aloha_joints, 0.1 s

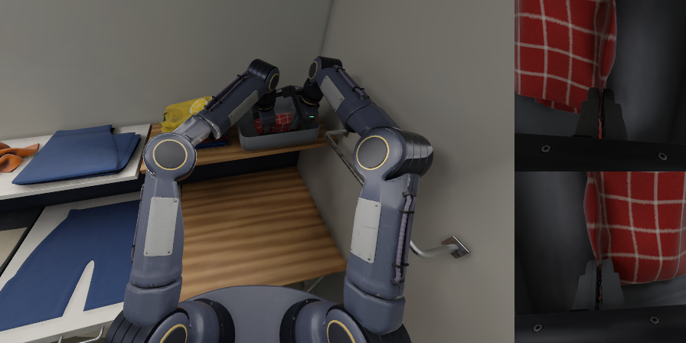R joints -12 46 -1 41 -9 78 -95, 669 -140 1208, 28 22 -94, 93 19 32, 3. L joints -17 59 43 38 -60 86 -41, 648 -34 1209, 35 -9 -93, -93 -19 -32, 3. Torso joints 593. Base. Head 0 47. Camera 54 -1 1606, 68 0 -73, 0 -100 0
[-0.305, 1.024, 0.754, 0.659, -1.046, 1.497, -0.710, 0.03, -0.205, 0.796, -0.023, 0.721, -0.158, 1.367, -1.649, 0.03, 0.593, 0.000, 0.000, 0.000, 0.002, 0.821]

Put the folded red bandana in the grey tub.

[-0.311, 1.033, 0.752, 0.642, -1.044, 1.512, -0.718, 0.16, -0.207, 0.809, -0.026, 0.693, -0.159, 1.401, -1.647, 0.16, 0.593, 0.000, 0.000, 0.000, 0.002, 0.821]
